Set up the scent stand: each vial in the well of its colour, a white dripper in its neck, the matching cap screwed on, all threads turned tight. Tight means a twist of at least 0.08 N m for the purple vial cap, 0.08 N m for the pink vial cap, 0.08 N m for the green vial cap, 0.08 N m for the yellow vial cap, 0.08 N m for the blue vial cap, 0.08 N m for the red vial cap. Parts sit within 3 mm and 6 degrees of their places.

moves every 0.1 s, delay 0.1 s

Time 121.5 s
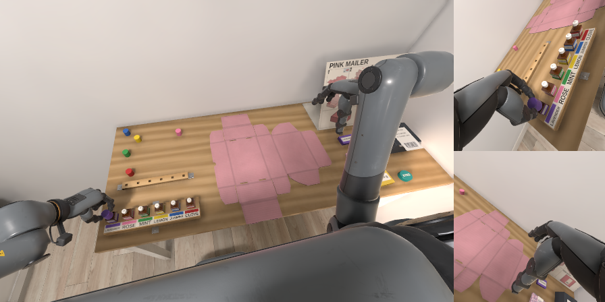C556 R571595349501600500478500597096t517487622i529606623m506607625r482607621e571615271 L400653295497600491462491408009t516472623i525436625m506455563r487458557e373542214

L500500500499520500500
L500500499499521501500
L501501499500523501500
L502501500500526500500
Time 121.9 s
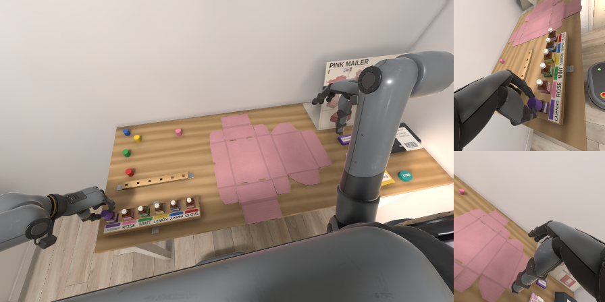C556 R571595349501600500478500597096t517487622i529606623m506607625r482607621e571615271 L400653295494600493436490424010t516472623i525436625m506455563r487458557e372538221

L502500500499530500500
L502500500499536500500e498512515
Re500500500 L502500500499543500500
L502500500499550500500
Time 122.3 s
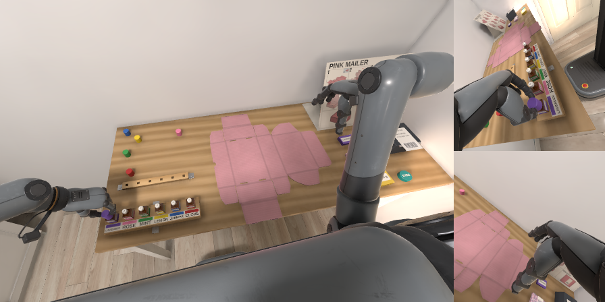C556 R571595350501600500478500597096t517487622i529606623m506607625r482607621e571616270 L401654295491600496408491463010t516472623i525436625m506455563r487458557e372542226

L502500499500555500500e500520523
L502500499500555501500
L502500499500555501500
L501501498499556501500
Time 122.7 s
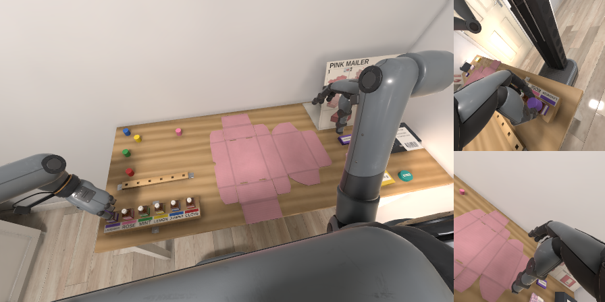C556 R571594349501600500478500597096t517487622i529606623m506607625r482607621e571615271 L402653295492600504409491540010t516472623i525436625m506455563r487458557e372549235

L500501498499556501500e505513524
L500500499500556501500
L500500499501555501500
L500501498501556501500
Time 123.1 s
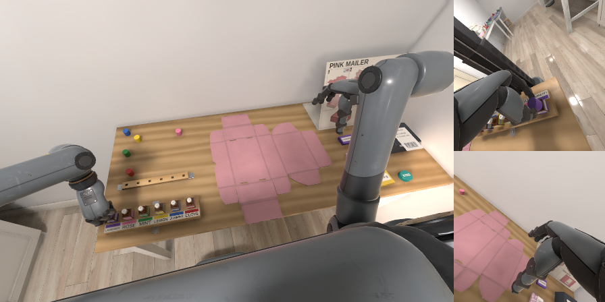C556 R571594349501600500478500597096t517487622i529606623m506607625r482607621e571615271 L402653294498600509468491594010t516472623i525436625m506455563r487458557e373555245

L499500499501550502500e502501508
L499500500501542501500t503483495r500499500
L500500500500528501500t501492498i499509497e501497505
Lt500501500i500500501r500501500
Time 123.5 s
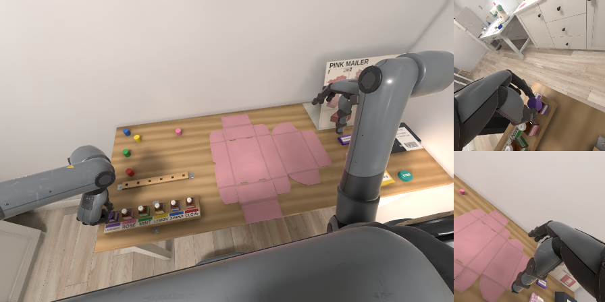C556 R571594350501600500478500597096t517487622i529606623m506607625r482607621e571615271 L402653293504600508534491593010t516472623i525436625m506455563r486458557e374556248

L501498501501494500500i500499500r500501500
L501494501501478500500t500501500i500498500
L500493501501464500500t500502500i500498499
L500493501500454500500t500503500i500497500
